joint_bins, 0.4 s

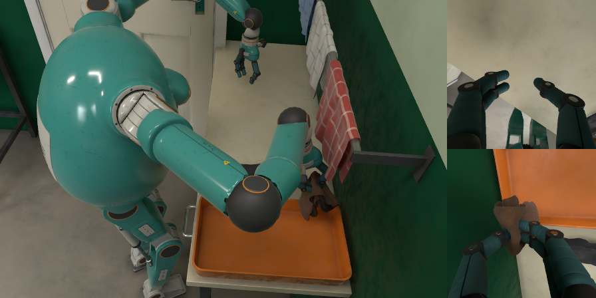R joints 49 98 -46 130 -108 74 83, 390 -399 957, 31 -18 -93, -80 48 -36, 7, tips 0 -22 145, 12 1 145, -12 1 146. L joints 105 51 -110 87 -72 60 -29, 512 181 890, 1 -1 -100, 19 -98 1, 40, tips 0 29 146, 12 -28 146, -12 -28 147. Torso joints 482. Base. Camera -131 -856 1760, 33 61 -72, 90 -44 4

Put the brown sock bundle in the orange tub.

102 160 118 116 130 78 104 0 128 128 128 128 128 128 128 128 128 128 128 128 128 128 128 128 82 128 128 128 128 128 128 128 128 128 128 128 128 128
